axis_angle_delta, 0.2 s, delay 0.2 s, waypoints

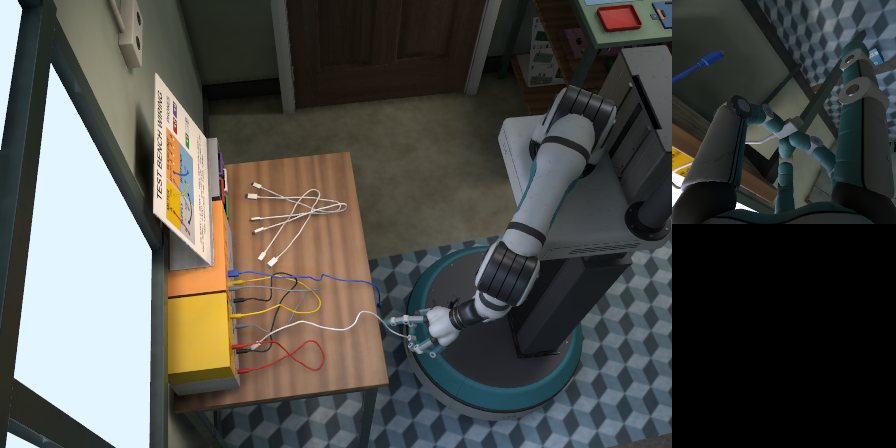R 374 198 683, 71 1 -70, -1 100 0, 14, tips 0 -14 132, 94 -30 143, 7 14 131, -6 13 133, -89 -29 145. Base. Camera 628 781 2360, -5 -49 -87, -99 11 0

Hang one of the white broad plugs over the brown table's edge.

position: -0.1 0.0 -0.2; rotation: 0.22 0.97 0.06 0.2; gripper: 0.1; thumb: 0.0 1.3 -1.0; middle: -0.3 -1.1 -0.7; ring: 0.6 -1.2 -0.9; little: 0.0 0.0 0.0
base: 0.0 0.0 0.0
